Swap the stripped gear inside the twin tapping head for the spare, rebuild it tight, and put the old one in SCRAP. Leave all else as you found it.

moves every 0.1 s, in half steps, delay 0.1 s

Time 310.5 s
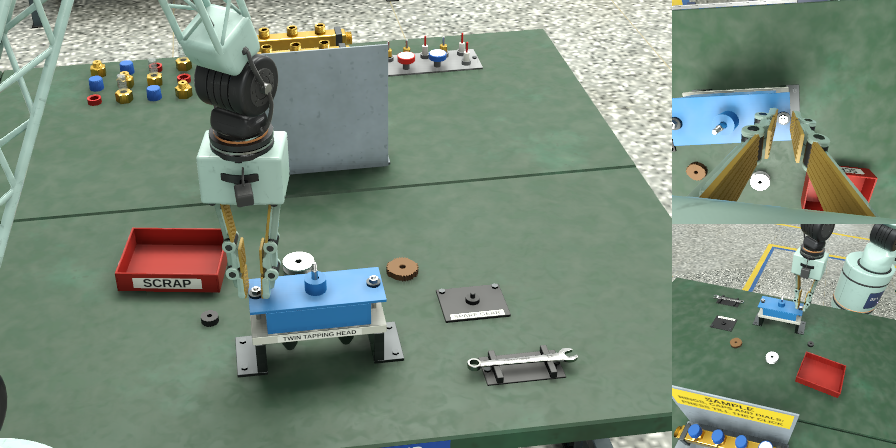C534 R461739577500600500400500507023e432550531

R509450499500492500509
R524436498500478500500
R546440496500468500500
R574458490498462499500
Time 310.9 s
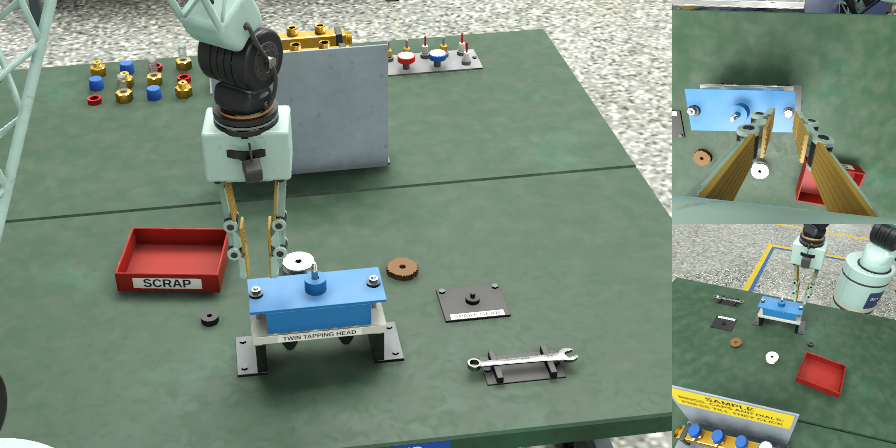C534 R466727576500600501400500493032e429544522

R596482489498462499500
R603502488498462499500
R601512487500462500500
R603520488499462497500
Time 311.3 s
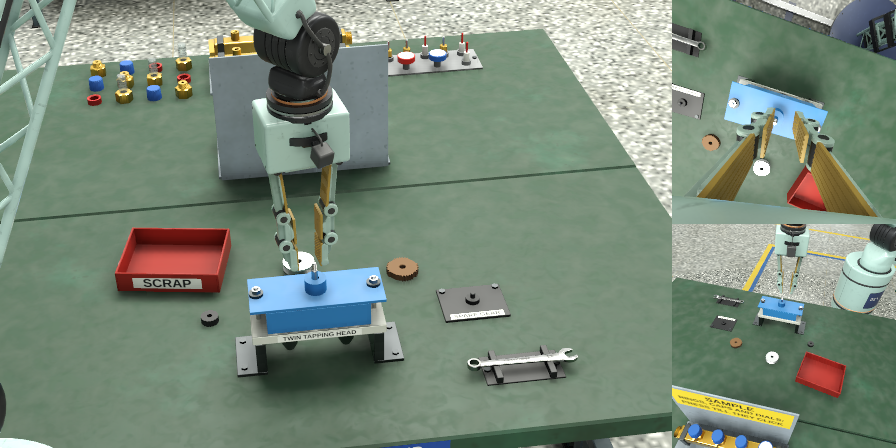C534 R487725574498600500407499464032e440547520

R603526488500462496500
R601530487500462496500
R599532486500464496500
R597534488500464496500
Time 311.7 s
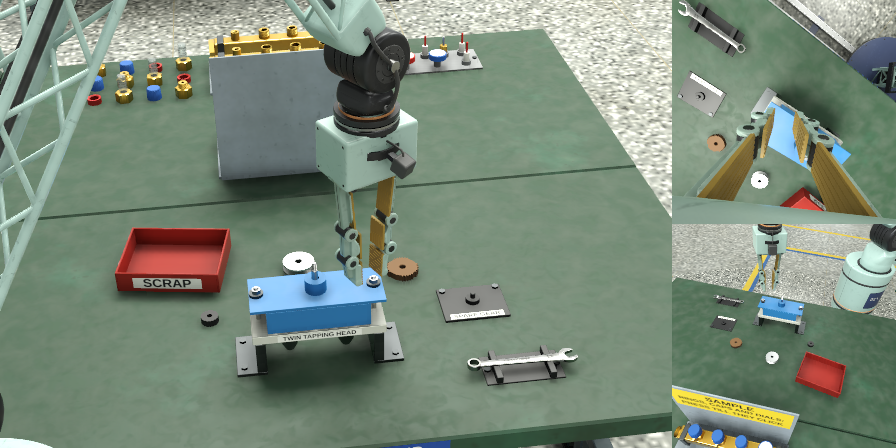C534 R509731571498600500420499440032e455555521

R597538488500462496500
R599542488501462496500
R596544489501462496500
R592546488500462496500
